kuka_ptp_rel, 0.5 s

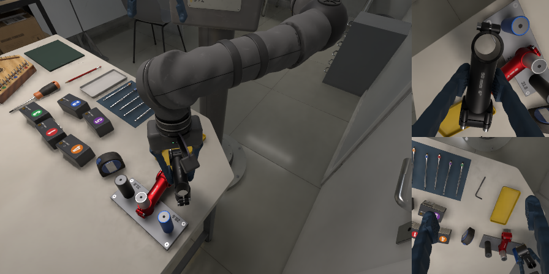R joints 111 38 -76 129 -103 124 -128, 320 -117 354, 0 0 -100, 0 100 0, 124. L joints 87 8 -90 61 -129 103 43, 650 14 133, 8 1 -100, 37 -93 2, 27. Camera 892 115 586, -63 -11 -77, -18 98 1

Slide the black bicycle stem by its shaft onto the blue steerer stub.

L: PTP_REL {A1 0.26, A2 -0.65, A3 -0.68, A4 -1.34, A5 0.88, A6 -1.56, A7 -6.60}
L: GRIP(17.0)
